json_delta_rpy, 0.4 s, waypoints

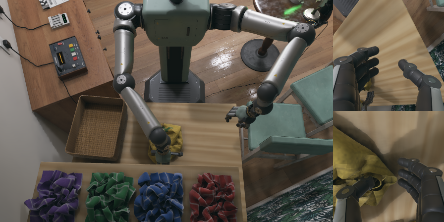R 709 -50 779, 22 0 -97, 97 1 22, 34, tips 0 -27 145, 23 25 147, 0 25 147, -23 25 147. L 516 307 901, -5 -25 -97, 64 73 -23, 36, tips 0 28 145, 23 -26 146, 0 -26 147, -23 -26 146. Base. Camera 916 1 2008, -38 -3 -93, -3 100 -3

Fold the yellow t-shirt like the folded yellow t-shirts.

{"right": {"position": {"x": -3.8, "y": -6.6, "z": 81.3}, "rotation": {"roll": -0.1, "pitch": -1.9, "yaw": 0.1}, "thumb": {"thumb_x": 0.0, "thumb_y": -1.0, "thumb_z": -0.2}, "index": {"index_x": 0.0, "index_y": 0.1, "index_z": -0.1}, "middle": {"middle_x": 0.0, "middle_y": -0.1, "middle_z": 0.1}, "ring": {"ring_x": 0.0, "ring_y": 0.3, "ring_z": 0.3}}, "left": {"grip": 0.29, "thumb": {"thumb_x": 0.0, "thumb_y": 0.8, "thumb_z": 0.3}, "index": {"index_x": 0.0, "index_y": -0.2, "index_z": 0.0}, "middle": {"middle_x": 0.0, "middle_y": -0.5, "middle_z": -0.2}, "ring": {"ring_x": 0.0, "ring_y": 0.3, "ring_z": 0.1}}, "base": {"forward": 0.1, "left": 0.0, "turn_left": 0.0}}
